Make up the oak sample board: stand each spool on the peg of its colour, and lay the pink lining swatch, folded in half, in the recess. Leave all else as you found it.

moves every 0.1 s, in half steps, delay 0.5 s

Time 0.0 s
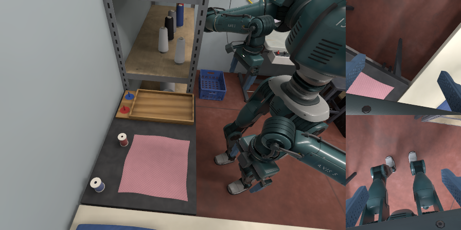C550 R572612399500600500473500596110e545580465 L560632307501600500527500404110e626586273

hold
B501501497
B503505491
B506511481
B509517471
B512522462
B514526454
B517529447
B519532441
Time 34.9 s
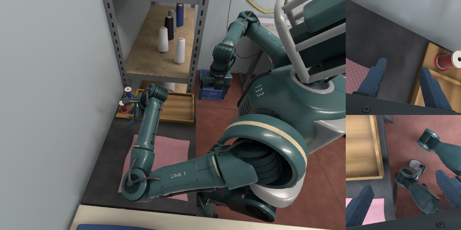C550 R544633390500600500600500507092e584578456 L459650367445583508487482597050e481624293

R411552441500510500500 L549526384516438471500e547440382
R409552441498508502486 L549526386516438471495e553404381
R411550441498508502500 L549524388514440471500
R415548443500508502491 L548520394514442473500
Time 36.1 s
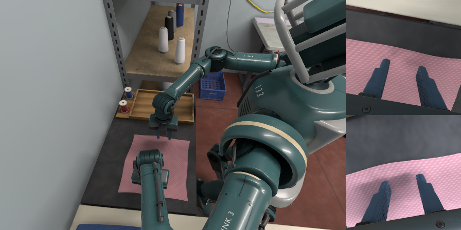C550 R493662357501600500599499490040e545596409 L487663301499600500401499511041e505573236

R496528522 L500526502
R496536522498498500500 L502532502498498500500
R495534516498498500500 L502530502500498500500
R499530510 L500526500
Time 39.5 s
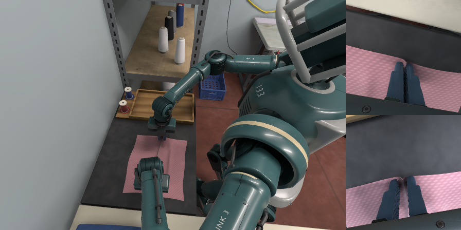C550 R492670362499600500600501492010e547600411 L488671301500600500400500508003e502580237

L496512498500500500504
hold
hold
R498516500500500498504
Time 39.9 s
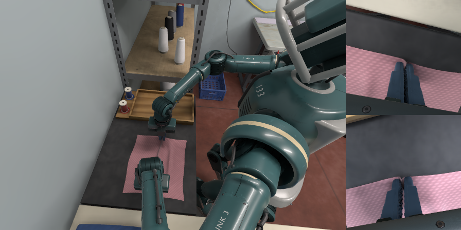C550 R492670362499600500600501492003e547600411 L488671301499600500400499508002e502580237

hold
hold
R498480500 L496478500
R498442500 L496440502
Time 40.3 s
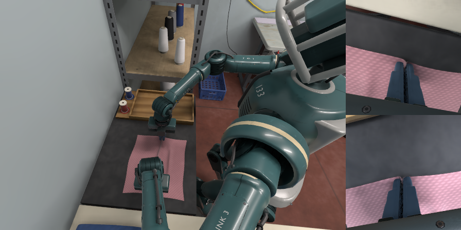C550 R492670362499600500600501492003e547600411 L488671301500600500400500508003e502580237

R500404500500502500500 L496404502500502500500
R506388502500506500500 L496388504500504500500
R515386511502516500500 L485388517500516500500
R526396522502526500500 L475396532500528500500
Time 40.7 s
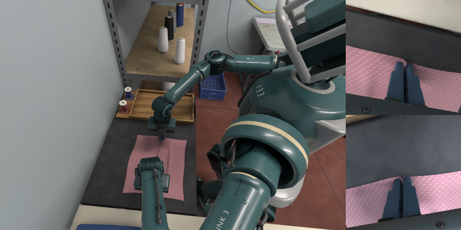C550 R492669362500600500600500492003e547600411 L487670301500600500400500508003e503579237

R531422532500528500500 L472422544500530500500
R527450538500526500500 L474450552500526500500
R523466538500524500500 L476466554500522500500
R525472540500526502500 L475472558500524502500e427658570
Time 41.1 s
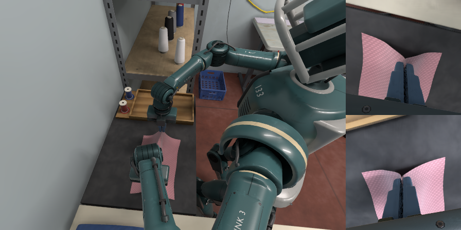C550 R493650362499600499599501489003e547591414 L486651302499600500401499511003e508570236

R532478552502532504500 L472478577500530506500e426630602
R537482561504536506500 L470480597503538510500e429580614
R539486565507542509500 L467486611505542512500e437528612
R541488563509546511500 L466488619507546513500e446492597
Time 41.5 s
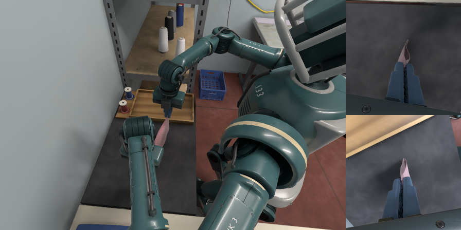C550 R499635368498600500595502470003e550581422 L481636312499600500405499530003e502580238

R539490561511546511500 L468490623511548513500e457474582
R537492559513546511500 L470492627515548515500e466464573
R534496553515546513500 L472494629517546515500e474478572
R532496552517546511500 L476496628517546513500e480498578
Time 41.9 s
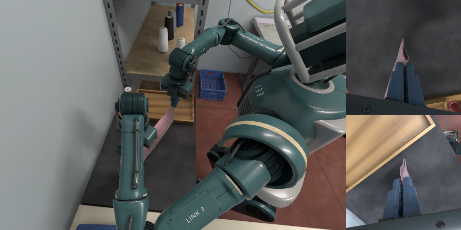C550 R507630381493600504583508445003e560576436 L474631332495600503417494555003e484607262

R528498550519546509500 L481500630519546510500
R526500548519546509500 L485502630521544510500
R524502548519544507500 L488502629521542508500
R520502549518542505500 L493502631519542507500
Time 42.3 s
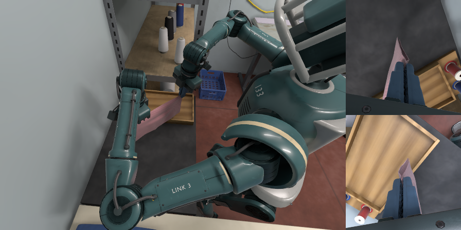C550 R515628393487598516559520422003e568572444 L468628358488598515441481579003e475602280

R516504551518538503500 L497504631518540505500
R513504555516536503500 L501504630518538505500
R511504559514534501500 L502504626516534503500
R511502561510530499500e518476505 L504504624512528501500
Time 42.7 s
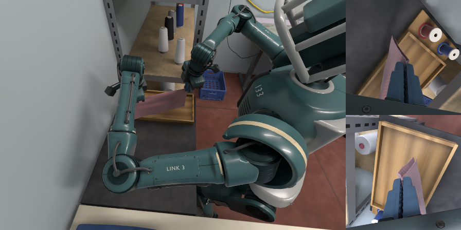C550 R520627402488595530533533411003e571569445 L465628381489595529467469589003e474603293

R509502557506524500500e521476506 L505506606508522501500
R506500550504516500500e519490510 L505504584506516502500
R502502530502508500500e511502509 L500502548
R501502510e506496503 L497502518
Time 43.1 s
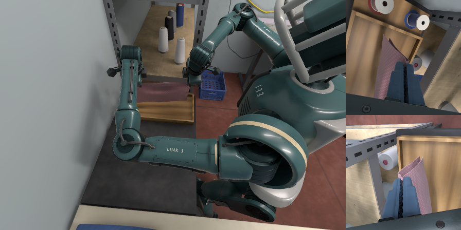C550 R523628413496590544507544410003e572567446 L465629409497591542494458590003e475604313

Re502496500
hold
hold
hold
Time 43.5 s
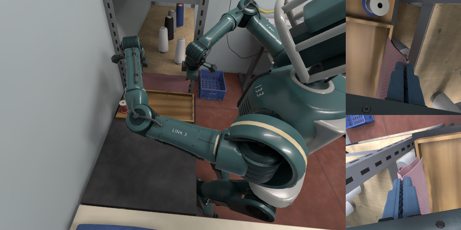C550 R524628425503588547493548412003e576564448 L466629429504589546508454588003e481601332

hold
hold
hold
hold
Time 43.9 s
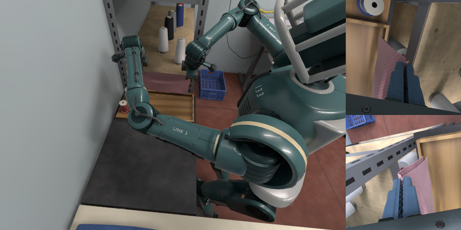C550 R524628425503588548493548412003e577564448 L466629430503588547508453588003e482601334

hold
hold
hold
hold
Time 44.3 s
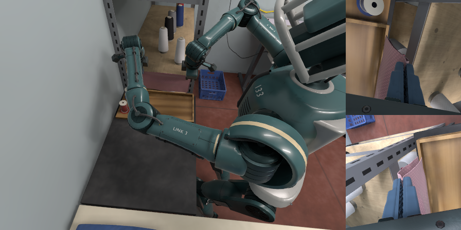C550 R524628425503588548493548412003e577564448 L466629430503588547508453588003e482601334

hold
hold
hold
hold
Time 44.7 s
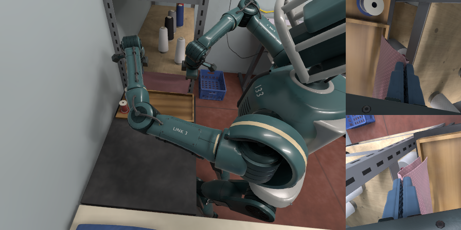C550 R524628425503588548493548412003e577564448 L466629430503588547508453588003e482601334

hold
hold
hold
hold
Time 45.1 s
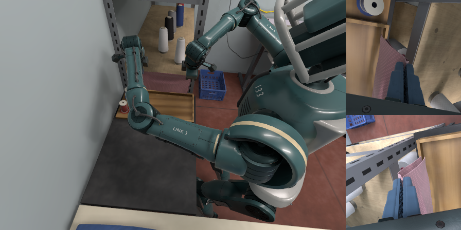C550 R524628425503588548493548412003e577564448 L466629430503588547508453588003e482601334

hold
hold
hold
R502520500 L500520500
